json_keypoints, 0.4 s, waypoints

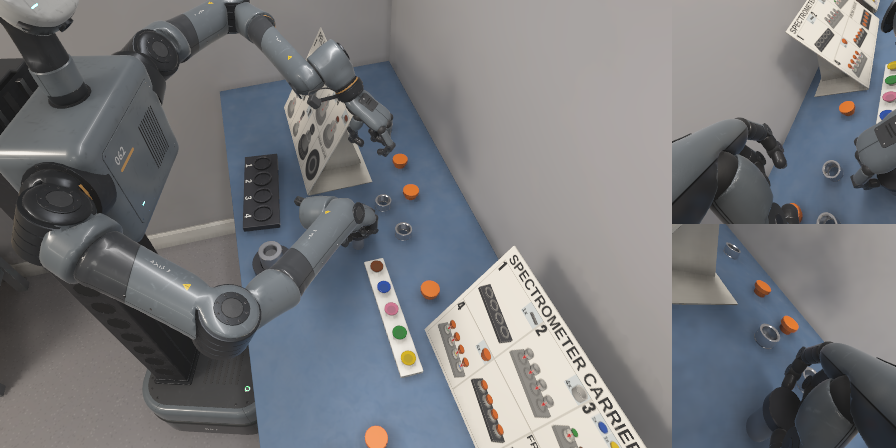R 521 85 849, 5 3 -100, 74 67 6, 24, tips 17 19 108, 27 75 109, 6 43 74, -13 40 67. L 551 198 1035, 0 0 -100, -92 40 0, 22, tips 18 -19 108, 26 -73 109, 6 -44 75, -13 -40 67. Camera 562 -609 1768, -9 62 -78, 100 7 -6
{"right": {"points": [515.1, 81.9, 968.6, 504.6, 70.7, 847.6, 537.1, 100.2, 850.0], "thumb": [17.0, 18.8, 107.8], "index": [26.6, 75.1, 109.3], "middle": [5.6, 43.4, 74.4], "ring": [-13.1, 40.2, 66.5]}, "left": {"points": [550.5, 198.2, 1155.3, 531.0, 206.6, 1035.3, 570.0, 189.8, 1035.3], "thumb": [17.6, -19.4, 107.6], "index": [26.4, -73.2, 109.0], "middle": [5.6, -43.5, 75.0], "ring": [-13.1, -40.0, 66.6]}}

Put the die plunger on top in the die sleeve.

{"right": {"points": [515.1, 81.1, 971.0, 510.7, 75.4, 850.4, 531.1, 93.9, 852.0], "thumb": [18.8, 36.3, 103.3], "index": [25.5, 58.1, 102.8], "middle": [5.6, 43.5, 69.7], "ring": [-13.2, 40.3, 61.8]}, "left": {"points": [550.6, 198.7, 1155.2, 531.2, 207.0, 1035.2, 570.2, 190.2, 1035.2], "thumb": [17.6, -19.6, 107.6], "index": [26.9, -73.2, 109.0], "middle": [5.6, -43.3, 74.4], "ring": [-13.1, -40.0, 66.7]}}
